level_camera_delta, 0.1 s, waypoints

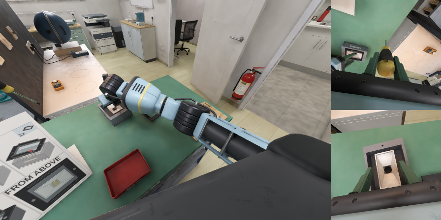R -288 409 436, -43 80 41, 69 1 72, 64. L -555 181 302, 0 94 33, -83 -18 53, 33. Base. Head -18 47. Camera 499, 0 73 69, 100 0 0

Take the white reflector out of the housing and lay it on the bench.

R500529500500500500500 L501501500499499500467 B500501500 E501500
